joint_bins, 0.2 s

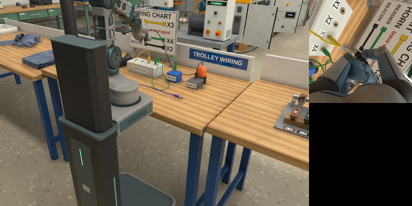R joints -69 60 -8 130 -7 5 20, 577 268 1093, 77 24 -60, 64 -22 73, 0, tips 0 22 127, 15 0 156, 0 -18 95, -15 0 156. Torso joints 595. Base. Camera -718 -719 1468, 73 51 -46, 58 -82 0

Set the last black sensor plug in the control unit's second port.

115 115 156 134 155 91 123 0 128 128 128 128 128 128 128 128 128 128 128 128 128 128 128 128
